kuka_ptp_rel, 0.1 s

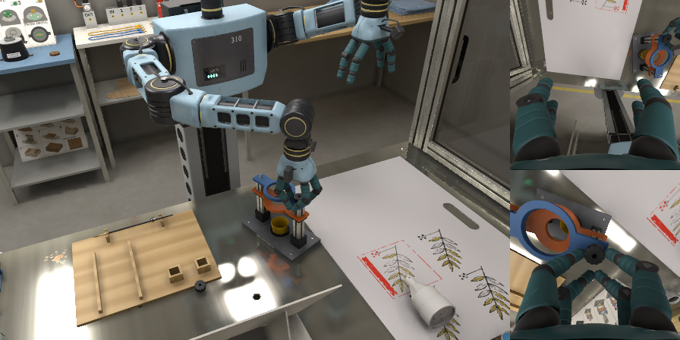R joints 88 10 -89 57 -92 89 -164, 575 -51 171, -1 1 -100, 86 51 0, 26, tips 19 -21 131, 19 21 131, -19 6 131, -19 -8 131. L joints 110 42 -79 86 -76 115 -42, 481 216 406, 0 0 -100, 0 -100 0, 112, tips 19 66 131, 19 -66 131, -19 -66 131, -19 66 131. Torso joints 721. Base. Camera 1202 -488 794, -73 38 -57, 49 87 -4

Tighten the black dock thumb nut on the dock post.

R: GRIP(5.5)
R: SET_thumb({thumb_x 0.0, thumb_y 10.6, thumb_z -8.1})
R: SET_index({index_x 0.0, index_y -14.8, index_z -14.2})
R: SET_middle({middle_x 0.0, middle_y -12.2, middle_z -17.1})
R: SET_ring({ring_x 0.0, ring_y 13.0, ring_z -16.0})
